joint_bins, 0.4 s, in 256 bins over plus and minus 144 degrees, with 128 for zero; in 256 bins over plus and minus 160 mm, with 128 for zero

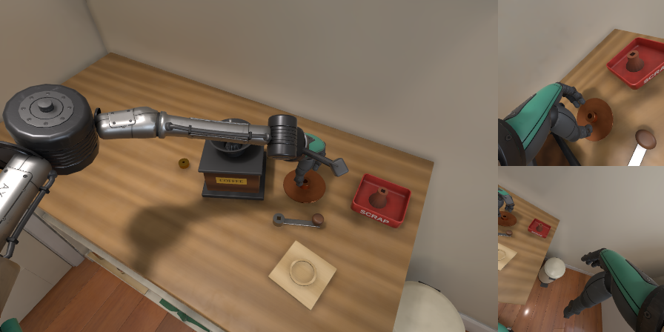R joints 104 57 -57 124 -102 103 -119, 441 -170 1131, 0 0 -100, 100 0 0, 96, tips 15 -12 123, 21 106 124, 4 106 125, -13 107 122, -28 104 102. L joints 108 42 -113 84 64 -52 63, 658 221 873, 0 1 -100, -99 -14 0, 45, tips 15 -17 125, 23 -76 125, 6 -77 125, -10 -40 66, -21 -39 60. Torso joints 216. Base. Camera 270 3 1429, 43 46 -78, 70 -71 -3

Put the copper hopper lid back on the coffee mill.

128 128 128 128 128 128 128 255 128 128 128 128 128 128 128 128 128 128 128 128 128 128 128 127 128 128 128 127 128 128 119 128 128 128 128 128 128 128 128 128 128 128 128 128 128 128 128 128 128 128
